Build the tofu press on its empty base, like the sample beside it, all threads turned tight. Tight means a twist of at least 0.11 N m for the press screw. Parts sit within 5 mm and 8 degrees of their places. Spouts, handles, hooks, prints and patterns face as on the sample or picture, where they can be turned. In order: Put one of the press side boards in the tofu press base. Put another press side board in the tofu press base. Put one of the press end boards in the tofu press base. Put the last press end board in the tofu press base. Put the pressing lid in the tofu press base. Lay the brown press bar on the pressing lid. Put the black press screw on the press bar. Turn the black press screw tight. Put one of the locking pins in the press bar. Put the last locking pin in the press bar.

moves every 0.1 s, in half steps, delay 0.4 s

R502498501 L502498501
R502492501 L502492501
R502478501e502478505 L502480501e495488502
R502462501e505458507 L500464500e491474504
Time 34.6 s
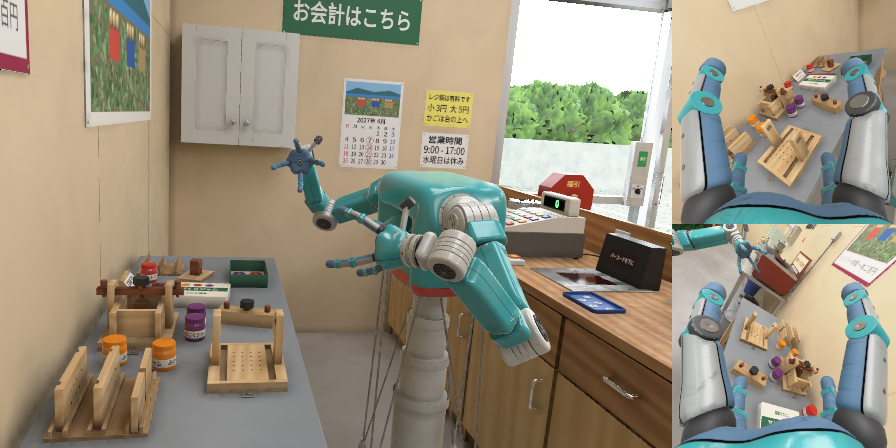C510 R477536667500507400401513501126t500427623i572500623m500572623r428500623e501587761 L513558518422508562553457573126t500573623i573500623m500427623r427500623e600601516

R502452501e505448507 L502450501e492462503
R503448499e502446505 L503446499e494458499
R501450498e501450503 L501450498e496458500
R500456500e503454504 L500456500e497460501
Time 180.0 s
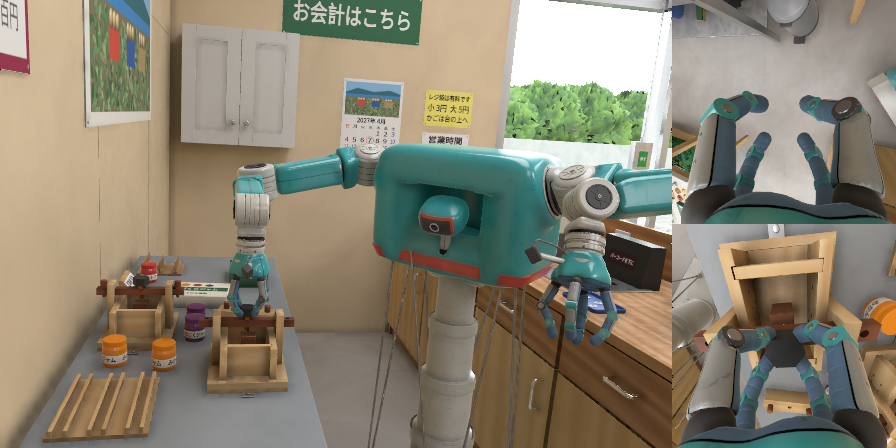C510 R462601535501600500424501565028t500481622i521500622m500522623r480500622e455543608 L596574452484591461417509555044t500529623i529500623m500471623r471500623e676514481

Ri469502481m501466478r530502481
Rt500517491i475501487m501473485r524501487
R502498501500504500500t500506497i491501496m500490496r509501496
R502498501500500500500t500499500i501500500m500501500r499500500
Rt500498500i502500500m500502500r498500500
R499496502t500497500i502500500m500502500r497500500
R499494502t500496500i503500500m500503500r496500500
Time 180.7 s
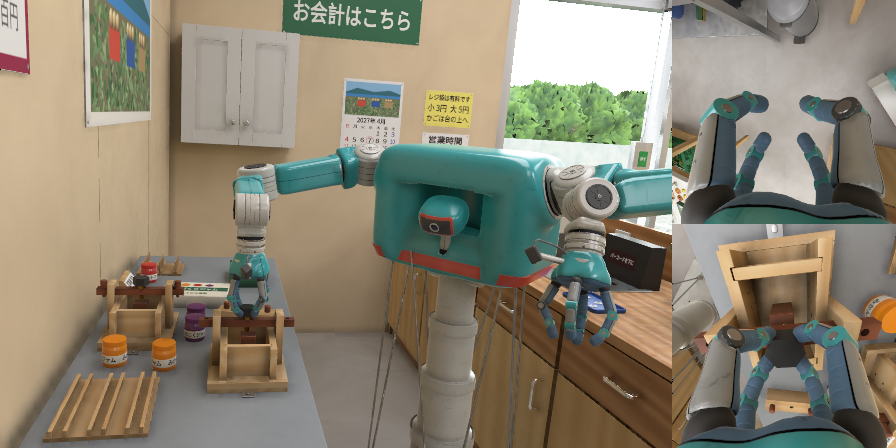C510 R462601535501600500425501566029t500480622i521500622m500522623r480500622e455543607 L596574452484591461417509555044t500529623i529500623m500471623r471500623e676514481

R499486502t500492500i507500500m500506499r493500500e497488501
R502470501t500494500i505500500m500505499
R501452503499500502500i504500500m500503500r496500501
R497438514496502504500
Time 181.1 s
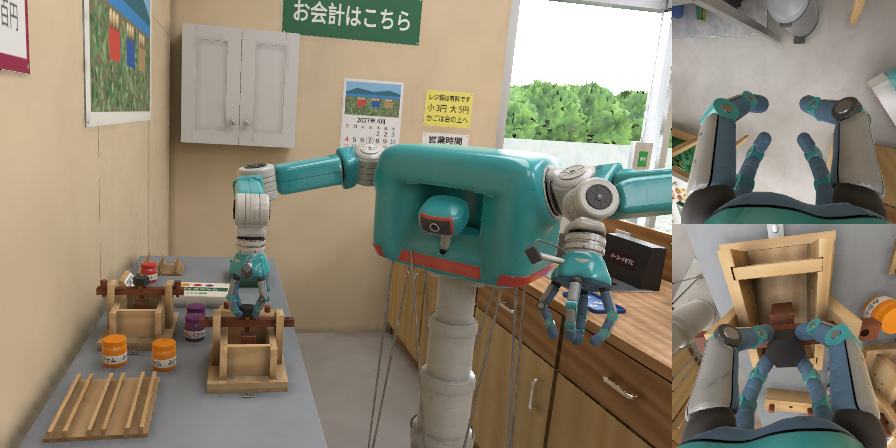C510 R462601535501600500424501565035t500477623i524500623m500526623r477500622e455543607 L596574452484591461417509555044t500529623i529500623m500471623r471500623e676514481

R492432529493502505500
R486446551487502509500r499500500
R483466570482504513500
R477498585483506516500
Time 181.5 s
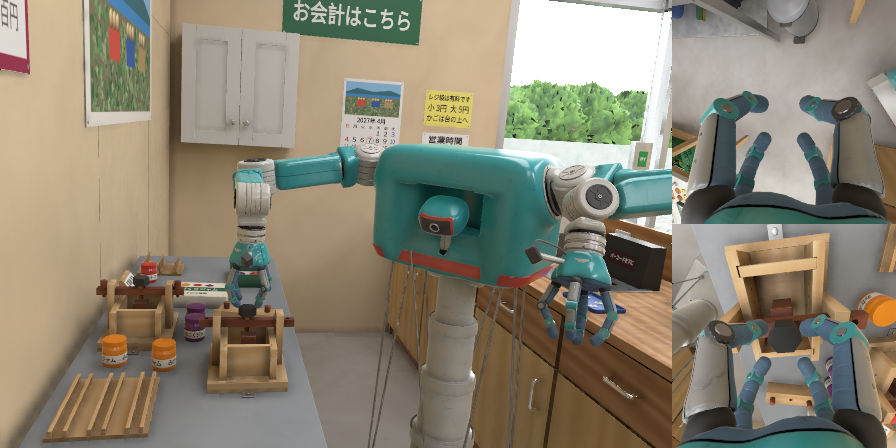C510 R462594536500600499425501566046t500471623i530500623m500530623r471500623e454539608 L596574452484591461417509555044t500529623i529500623m500471623r471500623e676515481

R475524590485506517500
R474536592487506516500e499490609
R474538592494506512500
R472538591498506508500
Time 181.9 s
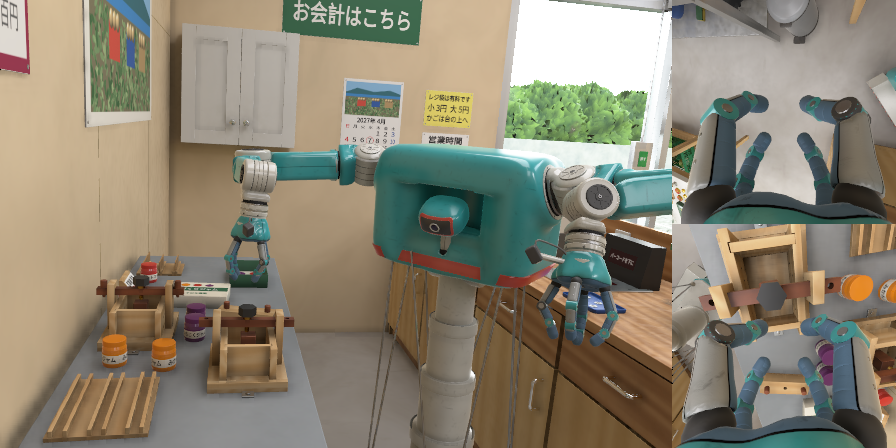C510 R458585547492599488426502568047t500470623i530500623m500531623r470500623e450534622 L596574452484591461417509555044t500529623i529500623m500471623r471500623e676515481

R472540591503506504500
R470540590507508499500
R470538590512508495500
R470538590513506487500
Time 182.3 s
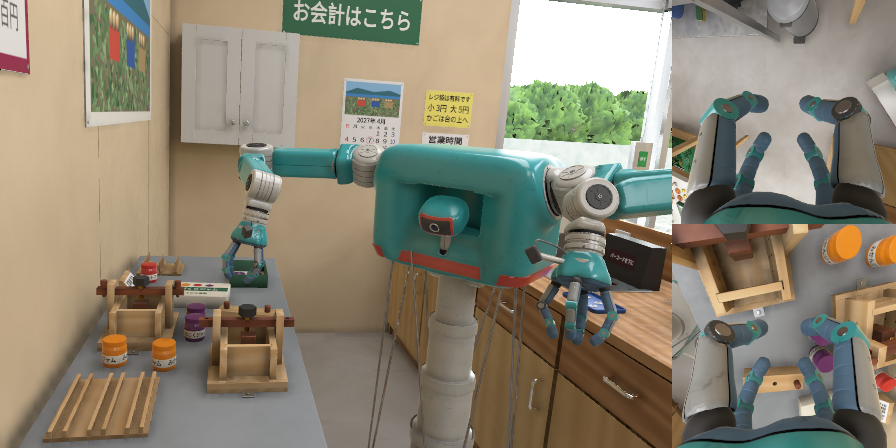C510 R452593567480596482430499571047t500470623i530500623m500531623r470500623e449532645 L597574452484591461417509555044t500529623i529500623m500471623r471500623e676515481

R470538590515506483500
R471534584514506480500
R475530572510504480500
R481522555508504484500
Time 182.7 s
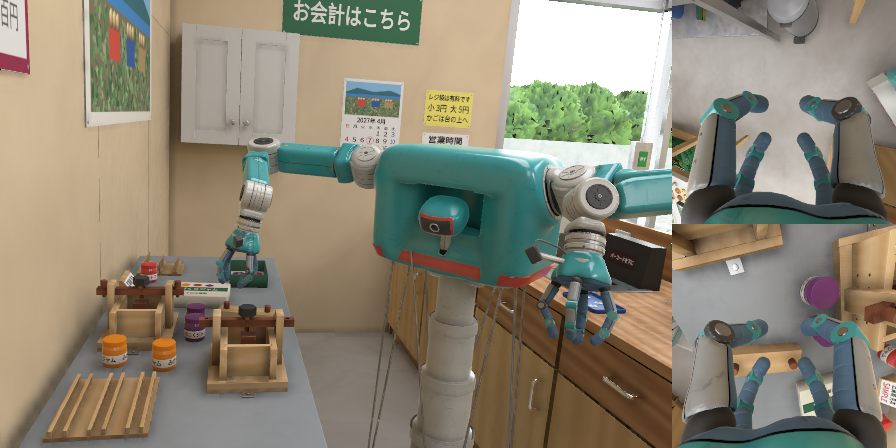C510 R445602586481598489433496574047t500470623i530500623m500531623r470500623e453529661 L596574452484591461417509555044t500529623i529500623m500471623r471500623e676515481

R486516540506504488500
R494508521
R498500508501500498500
hold
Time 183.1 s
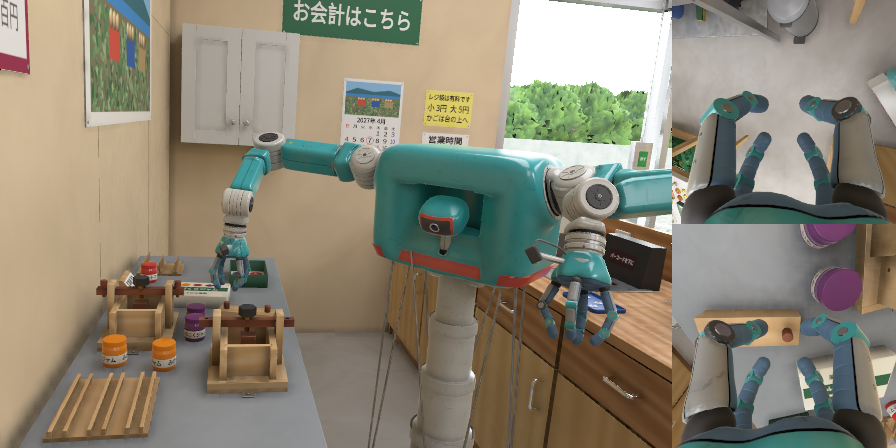C510 R440610604496600498436499577047t500470623i530500623m500531623r470500623e456526669 L596574452484591461417509555044t500529623i529500623m500471623r471500623e676515481

hold
R501514498t500503500i496500500m500496500r504500500
R503530499t500504500m500495500r505500500
R503538499i496500500m500495500r505500500
R502538501t500504500i496500500m500495500r505500500
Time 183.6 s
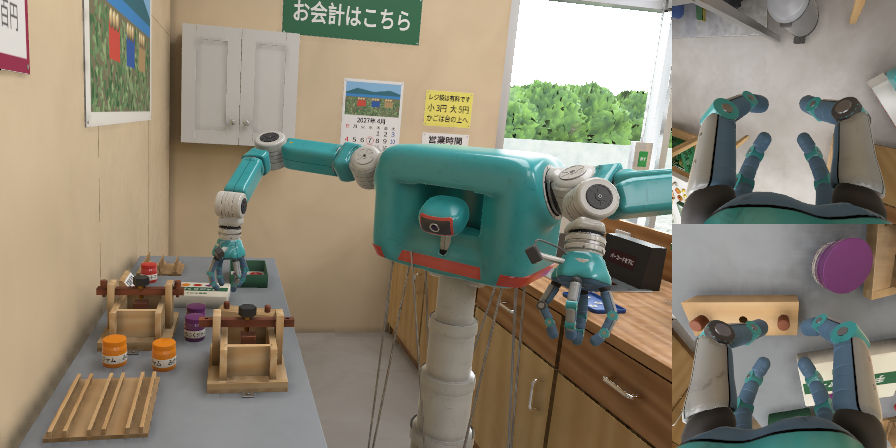C510 R438611608500600500437500577047t500470623i530500623m500531623r470500623e457526670 L597574452484591461417509555044t500529623i529500623m500471623r471500623e676515481

R500532500500498500500t500501500i497500499m500497499r503500499
R500524500t500509497i486500495m500486495r514500495
R502514501t500502500i496500499m500495499r505500499
Rt500509496i487500495m500486494r514500494
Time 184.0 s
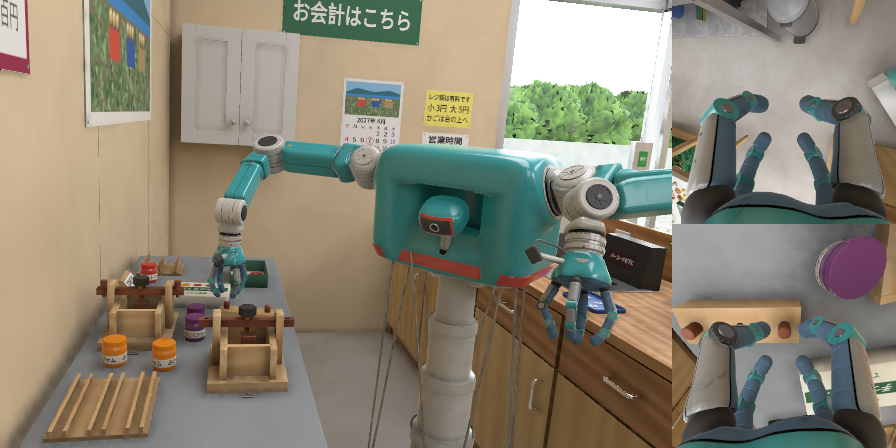C510 R439617607500600500437500577039t500474623i527500623m500526623r474500623e456529669 L596574452484591461417509555044t500529623i529500623m500471623r471500623e676515481

Rt500500501i501500501m500500501r500500501
Rt500497502i506500503m500507503r493500503
Ri509500504r489500504
Rt500487501i494500500m500507502r506500500
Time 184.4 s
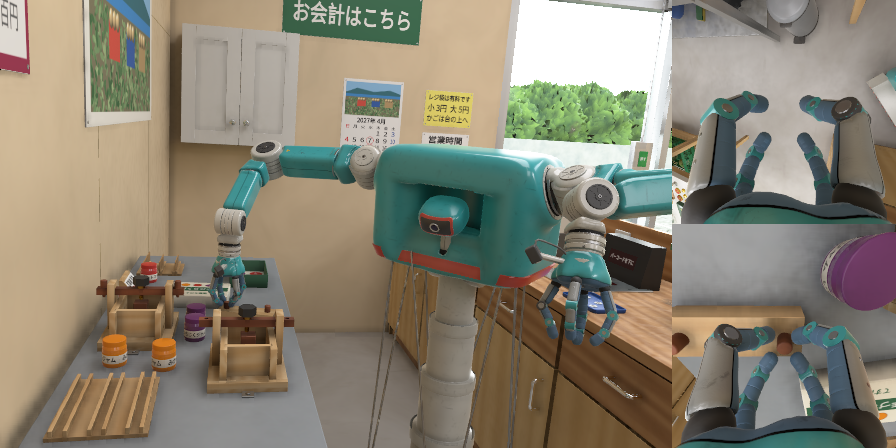C510 R438623607500600500436500577024t500480621i518500620m500517621r483500621e455533668 L596574452484591461417509555044t500529623i529500623m500471623r471500623e676515481

Rt500484501i494500501m500509501r506500501
Rt500484501m500509501
Rt500486500i494500500m500509501r506500500
Ri494500500m500510500r506500500
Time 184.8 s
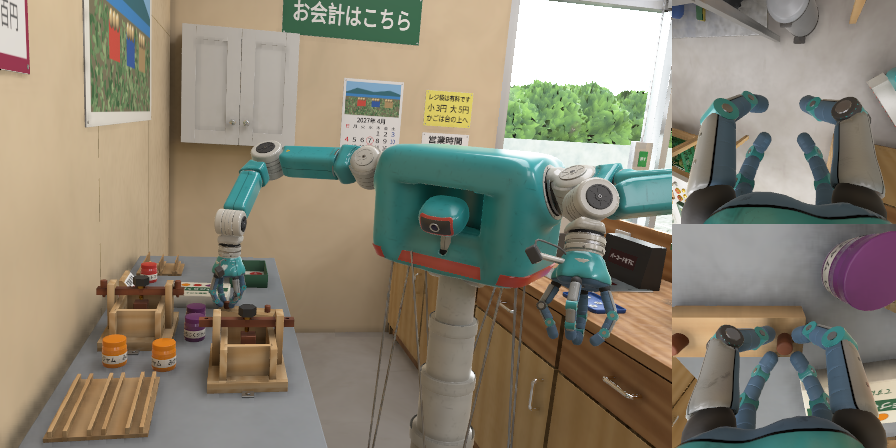C510 R439623607500600500436500577028t500479623i521500622m500520622r480500622e455533668 L596574452484591461417509555044t500529623i529500623m500471623r471500623e676515481

Ri494500500m500509500r506500500
Ri494500500m500509500r506500500
Rm500510500
Ri494500500r507500499
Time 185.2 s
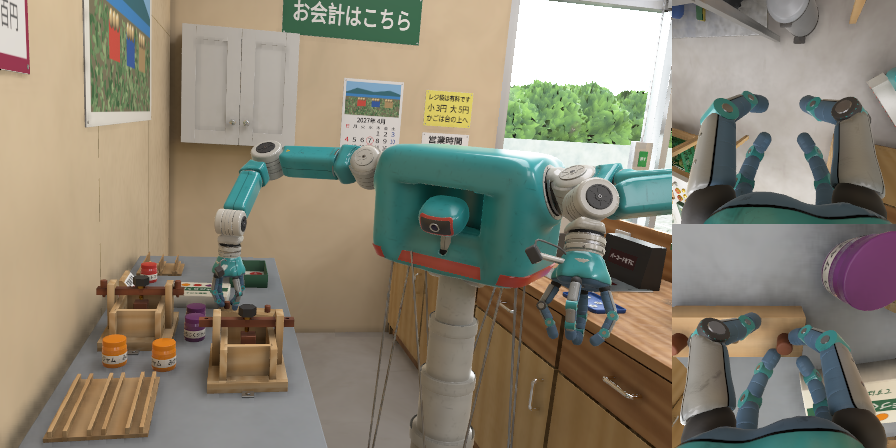C510 R439623607500600500436500577055t500460624i515500623m500529624r486500623e455533668 L596574452484591461417509555044t500529623i529500623m500471623r471500623e676515481

Ri492500499r508500498
Ri492500498m500502499
hold
hold
